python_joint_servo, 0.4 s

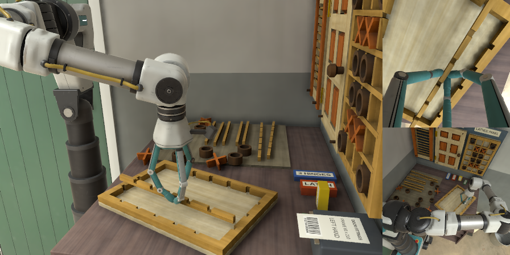R joints 98 78 -116 91 -84 73 -50, 449 -448 55, -3 9 -100, -48 -88 -6, 5, tips 0 -12 199, 5 5 197, -5 5 197. Torso joints 441. Base. Camera 600 -1120 458, -15 93 -32, 99 14 -4
arm.servo_j([1.715, 1.364, -2.020, 1.592, -1.461, 1.267, -0.881])
arm.gripper.move(0.005)
arm.move_thumb(0.000, -0.012, 0.199)
arm.move_index(0.005, 0.005, 0.197)
arm.move_middle(-0.005, 0.005, 0.197)
torso.move(0.441)
base.move(0.000, 0.000, 0.000)

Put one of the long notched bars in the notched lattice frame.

arm.servo_j([1.714, 1.359, -2.018, 1.587, -1.459, 1.267, -0.881])
arm.gripper.move(0.000)
arm.move_thumb(0.000, -0.003, 0.195)
arm.move_index(-0.003, -0.002, 0.194)
arm.move_middle(0.003, -0.002, 0.194)
